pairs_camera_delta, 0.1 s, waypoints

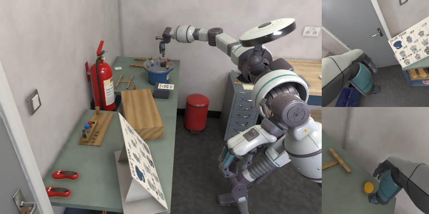R 17 -504 2373, -3 83 55, -15 -55 82, 60, tips 21 18 153, 33 98 155, 9 98 154. L 245 197 833, -3 83 56, 94 -16 29, 40, tips 21 -27 153, 30 -88 155, 6 -88 154. Base. Camera 1006, 3 -83 -56

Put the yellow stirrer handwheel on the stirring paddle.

R: position x=+5 y=+16 z=+28 rotation rx=+0.7 ry=-0.9 rz=-0.4 grip=+1 thumb thumb_x=+0 thumb_y=-1 thumb_z=+0 index index_x=+0 index_y=+0 index_z=+0 middle middle_x=+0 middle_y=-1 middle_z=+0 | L: position x=+0 y=+0 z=-1 rotation rx=+0.1 ry=-0.1 rz=-0.5 grip=+1 thumb thumb_x=+0 thumb_y=+0 thumb_z=+0 index index_x=+0 index_y=+0 index_z=+0 | base forward=+0 left=+0 turn_left=+0.0
